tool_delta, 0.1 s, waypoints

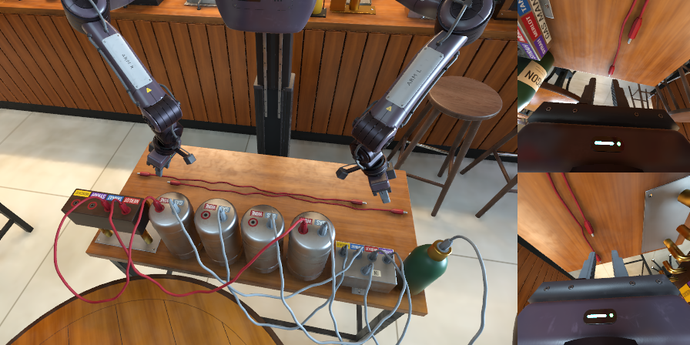R -341 730 616, -35 93 10, -39 -5 -92, 28. L 349 731 498, 44 89 -10, 9 7 99, 28. Base. Camera 859, -3 78 63, 100 3 0

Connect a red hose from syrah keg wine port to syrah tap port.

R510476532495477478500 L461517558499491508500 B500500500
